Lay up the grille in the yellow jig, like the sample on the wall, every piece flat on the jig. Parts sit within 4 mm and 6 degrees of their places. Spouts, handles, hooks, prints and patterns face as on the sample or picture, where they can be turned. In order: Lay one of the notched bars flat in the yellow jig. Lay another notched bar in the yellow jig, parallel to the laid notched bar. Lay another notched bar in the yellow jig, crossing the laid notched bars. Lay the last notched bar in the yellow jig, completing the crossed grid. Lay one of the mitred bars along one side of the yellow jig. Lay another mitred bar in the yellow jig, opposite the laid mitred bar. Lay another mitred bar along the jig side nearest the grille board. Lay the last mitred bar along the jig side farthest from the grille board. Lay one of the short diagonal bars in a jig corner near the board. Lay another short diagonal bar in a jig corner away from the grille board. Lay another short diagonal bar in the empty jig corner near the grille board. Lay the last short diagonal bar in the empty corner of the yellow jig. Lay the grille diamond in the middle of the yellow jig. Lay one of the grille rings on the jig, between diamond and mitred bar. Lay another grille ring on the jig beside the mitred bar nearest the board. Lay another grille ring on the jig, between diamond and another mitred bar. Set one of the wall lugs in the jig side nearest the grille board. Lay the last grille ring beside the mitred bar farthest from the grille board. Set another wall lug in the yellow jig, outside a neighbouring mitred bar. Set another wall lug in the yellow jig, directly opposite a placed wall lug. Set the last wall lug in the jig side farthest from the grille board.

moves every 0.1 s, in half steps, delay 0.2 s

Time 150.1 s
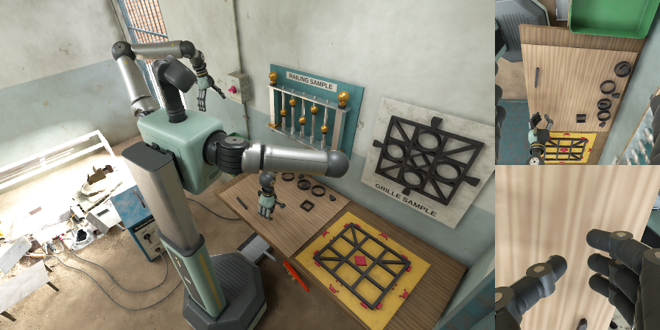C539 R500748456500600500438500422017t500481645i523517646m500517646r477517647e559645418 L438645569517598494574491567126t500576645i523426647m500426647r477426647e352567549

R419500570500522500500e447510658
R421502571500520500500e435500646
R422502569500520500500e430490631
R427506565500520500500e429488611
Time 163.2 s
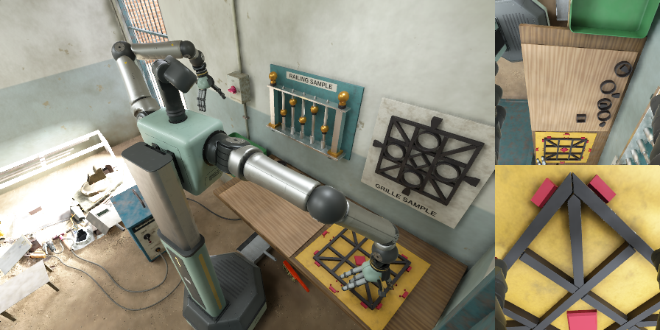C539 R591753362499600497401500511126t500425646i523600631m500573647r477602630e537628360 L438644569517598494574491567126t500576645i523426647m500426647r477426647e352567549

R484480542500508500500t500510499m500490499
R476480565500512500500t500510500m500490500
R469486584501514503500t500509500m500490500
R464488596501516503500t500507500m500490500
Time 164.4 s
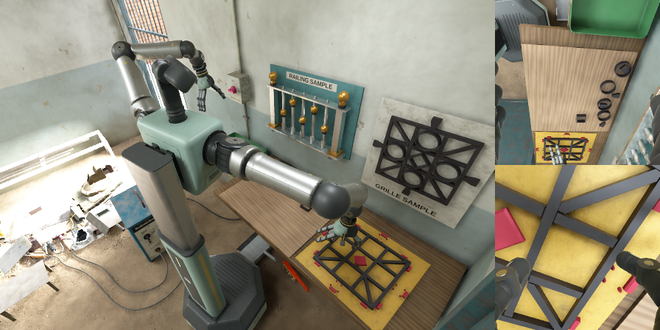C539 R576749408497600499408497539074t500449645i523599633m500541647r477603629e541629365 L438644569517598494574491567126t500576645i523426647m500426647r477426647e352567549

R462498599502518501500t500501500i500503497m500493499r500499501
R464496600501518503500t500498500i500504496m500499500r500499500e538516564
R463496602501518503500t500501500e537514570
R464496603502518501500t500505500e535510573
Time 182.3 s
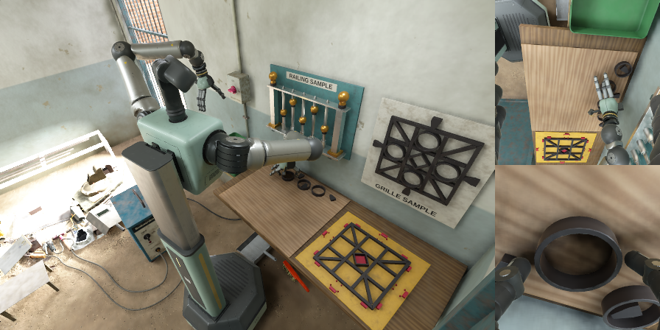C539 R536759535506598517404501528082t500449645i523602629m500549647r477602629e548655457 L438645569518598494574491567126t500576645i523426647m500426647r477426647e351567549

Rt500497500m500499500
Rt500501500i500500501m500494500r500500501
Rt500506500i500498502m500487499r500498502
Rt500510499i500494505m500482498r500494505
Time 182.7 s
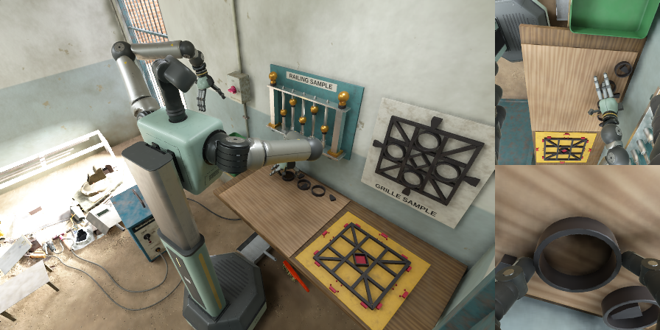C539 R536759535506598517404501528075t500453645i523602629m500546647r477602629e548655457 L438645569518598494574491567126t500576645i523426647m500426647r477426647e351567549

Ri500494505r500494505
Rt500513499i500494505m500483498r500494505
Ri500494505m500482498r500494505
R498496499i500493505r500493505
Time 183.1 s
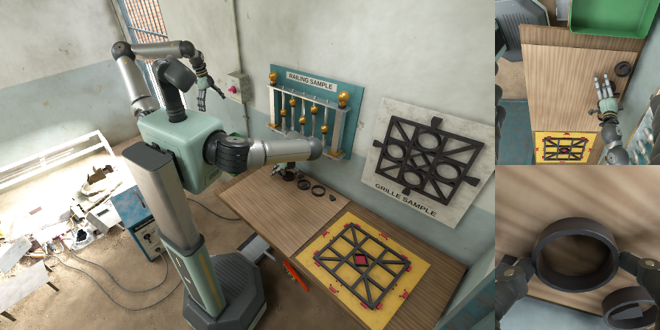C539 R536759535506598517404501528071t500453645i523598633m500542646r477598633e548655457 L438645569518598494574491567126t500576645i523426647m500426647r477426647e351567549

R498490499i500493504r500493504
R498482499i500493504r500493504
R501470498i500493504r500493504
R501462494i500493504r500493504
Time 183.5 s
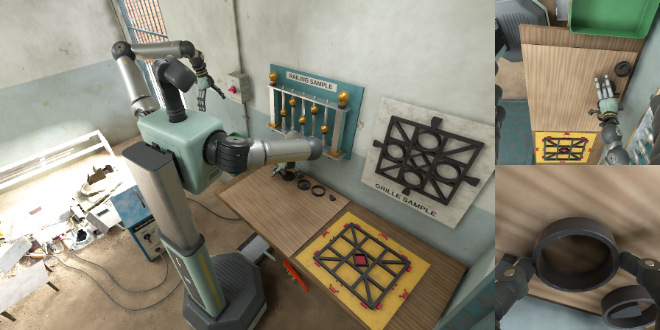C539 R536758535506598517404501528071t500454645i523589639m500542646r477589639e548655457 L438645569518598494574491567126t500576645i523426647m500426647r477426647e351567549

R505460473i500493504r500493504
R512466446500498500500i500493503r500493503
R522474419499498502500
R525482403497496501500e533478417
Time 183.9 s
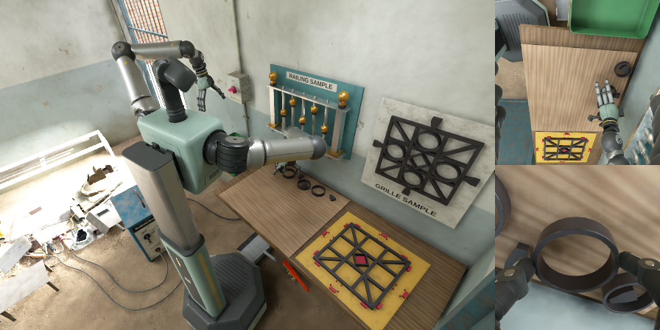C539 R536751531506598517404501528071t500454645i523582643m500542646r477582643e550651454 L438645569518598493574491567126t500576645i523426647m500426647r477426647e351567549

R527488396e528478414
R528492395497498501500e522482408
R527496392497498501500e516486402
R526498394497496501500e510486405
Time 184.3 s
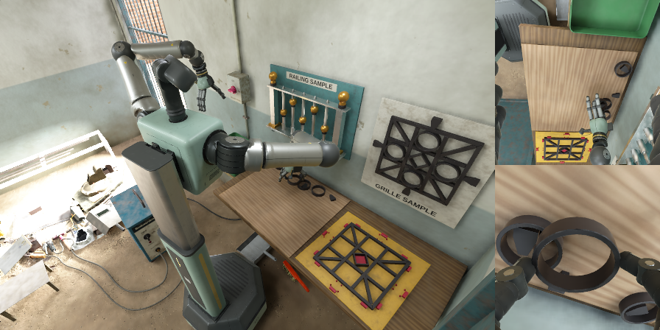C539 R542747511505599516403501526071t500454645i523578645m500543646r477578645e557647437 L438644569518598494574491567126t500576645i523426647m500426647r477426647e351567549

R527498396497496501500e504482406
R528498395497496501500
R526500394
R525500395499498502500
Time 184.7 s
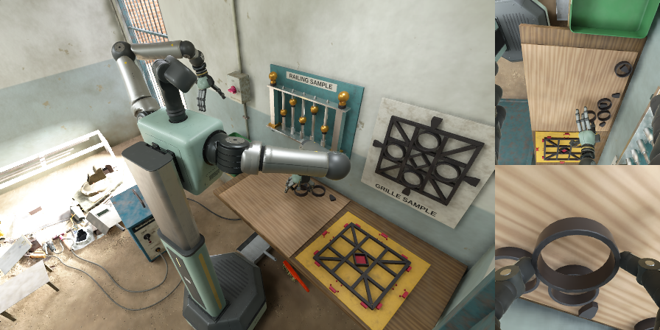C539 R548747488504599514403501523071t500454645i523578645m500542647r477578645e560644415 L438644569518598494574491567126t500576645i523426647m500426647r477426647e351567549

R525498395497496501500
R528496395497496501500
R527498396497498501500
R526500394497498501500
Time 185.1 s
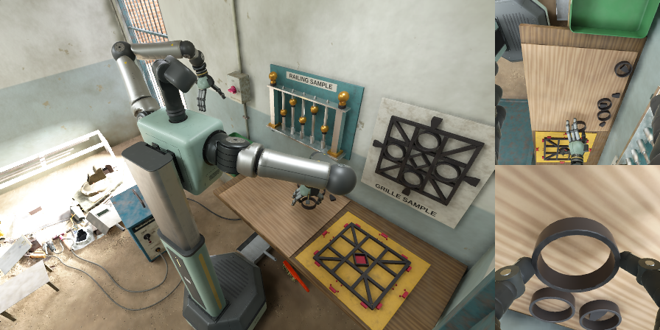C539 R554747466503599513402501521071t500454645i523578645m500542647r477578645e556639394 L438644569518598494574491567126t500576645i523426647m500426647r477426647e352567549

R525498395497496501500
R526498394
R527498396497498501500
R527498396497498501500
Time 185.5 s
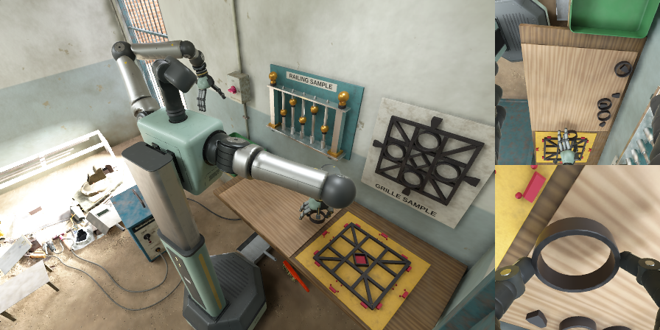C539 R560748443502599511402500518071t500454645i523578645m500542647r477578645e549634376 L438644569518598494574491567126t500576645i523426647m500426647r477426647e352567549

R528498395498496499500
R527498396498496499500e463480453
R525498395496498500500e463480458
R526498398498498499500e468482468
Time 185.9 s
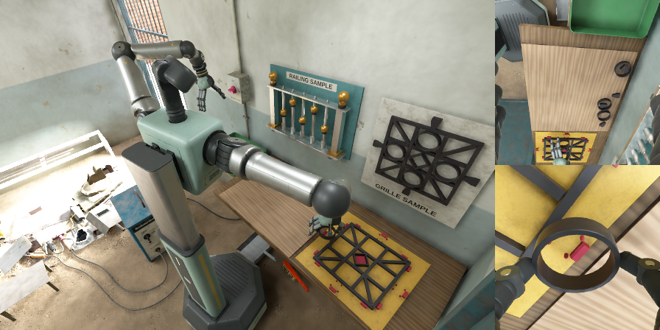C539 R566748420501600510401500516071t500454645i523578645m500542647r477578645e540627363 L438644569517598494574491567126t500576645i523426647m500426647r477426647e352567549

R526500394497496501500e472480473
R526502398e476486478
R522506403497498498500
R522508412497498498500
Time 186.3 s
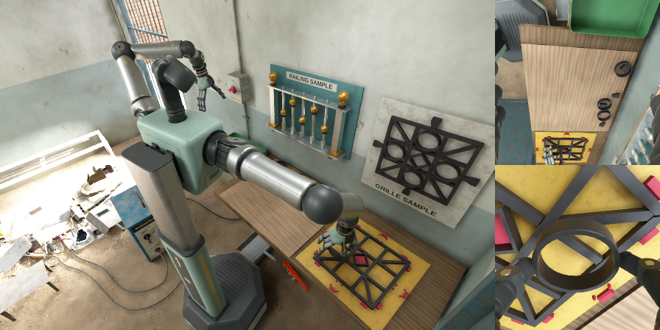C539 R572748397501600508401499514071t500454645i523578645m500542647r477578645e533623356 L438644569517598494574491567126t500576645i523426647m500426647r477426647e352567549

R515514430
R511516452
R503520476
R500520493
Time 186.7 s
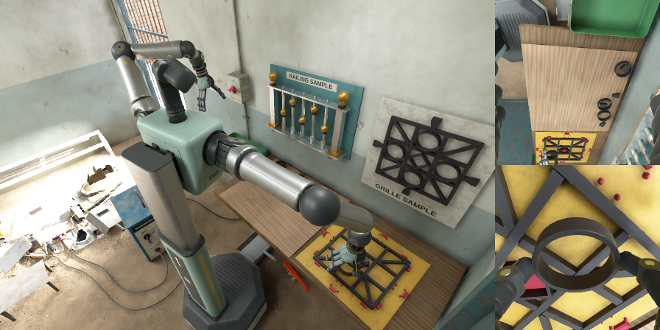C539 R577751380501600507401500513071t500454645i523578645m500542647r477578645e531622354 L438644569517598494574491567126t500576645i523426647m500426647r477426647e352567549

R497512501500498500500
hold
hold
hold
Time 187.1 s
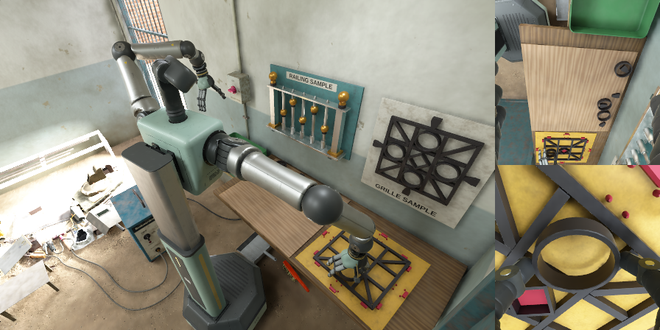C539 R577755378500600507401500512071t500454645i523578645m500542647r477578645e533623355 L438645569517598494574491567126t500576645i523426647m500426647r477426647e352567549

hold
hold
R498496503
hold
hold
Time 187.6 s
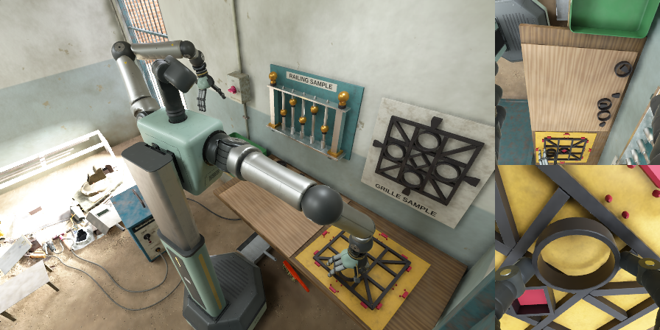C539 R577755378501600506401500512071t500454645i523578645m500542647r477578645e533623355 L438644569517598494574491567126t500576645i523426647m500426647r477426647e352567549

hold
hold
R497500501501502503500
R497502501
R497504501
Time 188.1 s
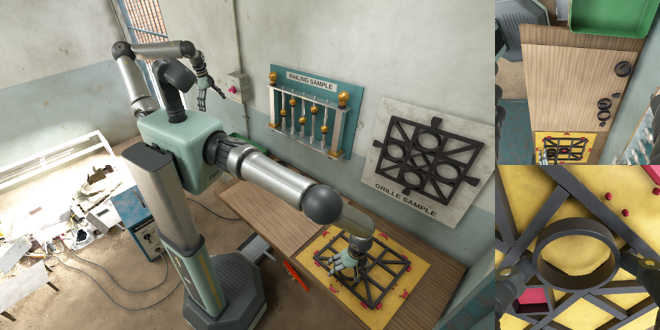C539 R577755379501600507401500512071t500454645i523578645m500542647r477578645e533623356 L438644569517598494574491567126t500576645i523426647m500426647r477426647e352567549

R497504501
R496504502
R496502502
R496504500
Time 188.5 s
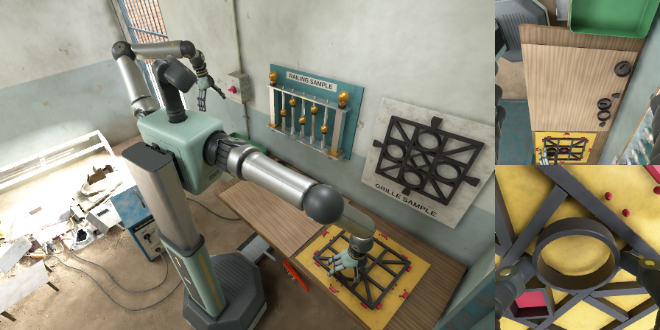C539 R577756379499600507401498513071t500454645i523578645m500542647r477578645e534624357 L438644569517598494574491567126t500576645i523426647m500426647r477426647e352567549

R495506497504500500500
R496506495509500501500
R497506493513500498500
R496506495515500498500
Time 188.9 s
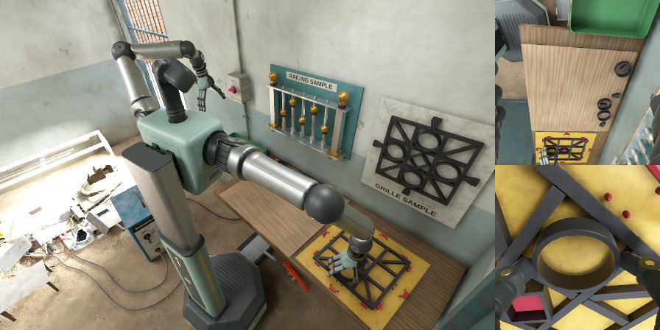C539 R577758379499600508401498513071t500454645i523578645m500542647r477578645e534624357 L438645569517598494574491567126t500576645i523426647m500426647r477426647e352567549

R498504496513500498500
R498500496506500499500
hold
R498500499500500500500
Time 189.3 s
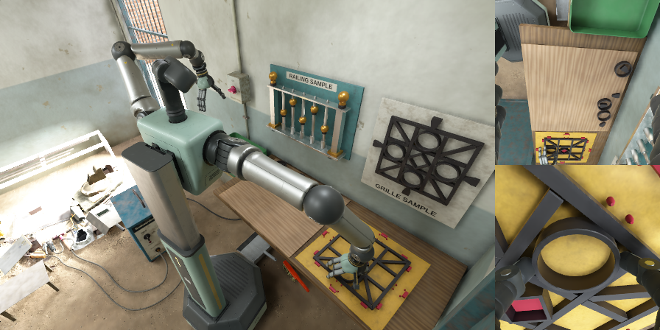C539 R577759379500598517401498513071t500454645i523578645m500542647r477578645e534624357 L438644569518598494574491567126t500576645i523426647m500426647r477426647e352567549

hold
hold
Rt500506500m500491499
R498496499t500501500m500500501
R498492499t500499500m500501500
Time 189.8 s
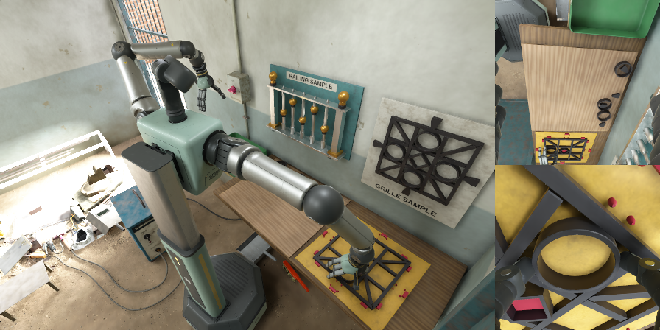C539 R577759378500598518401498512071t500454645i523578645m500542646r477578645e534624357 L438645569517598494574491567126t500576645i523426647m500426647r477426647e352567549

R497486498
R496474500t500499500m500500499
R495466504t500498501i500502499m500501500r500502499
R494464525500506500500t500495500i500507497m500503500r500507497e480492483
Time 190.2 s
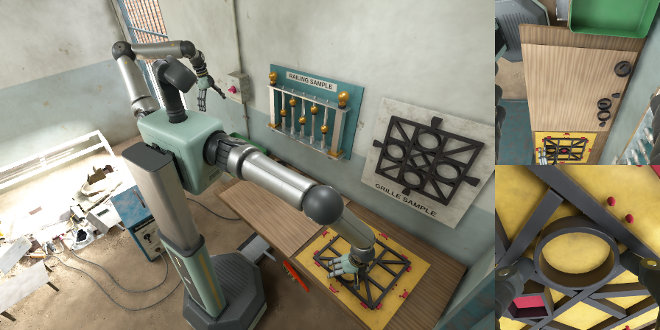C539 R577758378500598518401498512074t500453645i523578645m500544647r477578645e533624356 L438644569517598494574491567126t500576645i523426647m500426647r477426647e352567549

R490466550501512498500t500493500i500513493m500507500r500513493
R486474579501516498500t500493500i500517490m500507500r500517490
R482480597500520500500t500494500i500516490r500516490
R481486606502522501500t500497500i500512491r500512491
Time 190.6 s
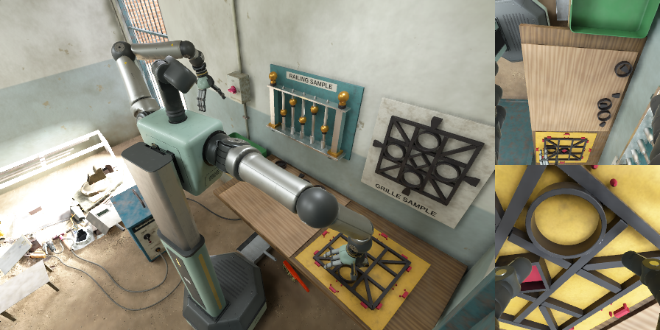C539 R575751386502598518402499518082t500448645i523586641m500548647r477586641e529622352 L438644569517598494574491567126t500576645i523426647m500426647r477426647e352567549

R481492606503524499500i500507494r500507494
R480496605501524498500t500501499i500503497r500503497
R480496605501522498500t500502499i500502498r500502498
R481496603503522499500i500502498r500502498
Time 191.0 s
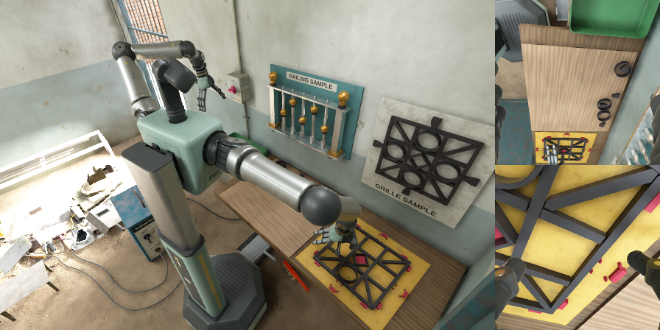C539 R572749408506598518406499535090t500444645i523598633m500552647r477598633e532623355 L438645569517598494574491567126t500576645i523426647m500426647r477426647e352567549

R480498605503524499500t500501500
R480498608500524500500
R480498608500524500500i500502498r500502498
R481498603501522498500i500503497r500503497
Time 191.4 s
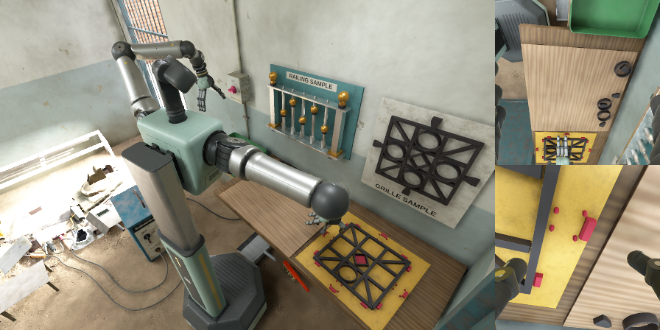C539 R568749431510598518414499551089t500446645i523597634m500552647r477597634e540628363 L438644569517598494574491567126t500576645i523426647m500426647r477426647e352567549

R480496605501522498500
R481496603501524498500e546524590
R481498603500524500500i500505496r500505496e545518598
R481498606500524500500
